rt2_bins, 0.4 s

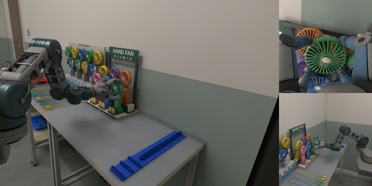R 723 12 180, 100 0 1, 1 55 -83, 88, tips 0 -54 157, 54 0 157, 0 54 157, -53 0 158. Base. Camera 91 -762 464, 70 65 -30, 69 -72 7

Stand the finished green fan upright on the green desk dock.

0 128 128 128 128 128 128 86 128 110 130 150 128 130 128 150 130 105 128 130 128 128 128
